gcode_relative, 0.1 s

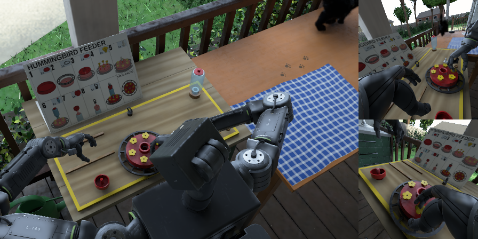R 392 -102 75, -20 36 -91, 95 31 -8, 32, tips 12 17 104, 20 62 106, 6 60 101, -8 34 55, -18 33 50. L 470 128 173, -32 -39 -87, -77 64 0, 50, tips 13 -8 104, 20 -71 105, 5 -70 105, -8 -34 55, -18 -33 50. Base. Camera -196 277 1281, 47 -36 -81, -51 -85 8

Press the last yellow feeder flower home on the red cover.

T1 G91 G1 X0.8 Y-0.8 Z8.0 A0.0 B0.0 C0.0 S34.2
T1 M100 (middle) -0.5 1.9 1.3
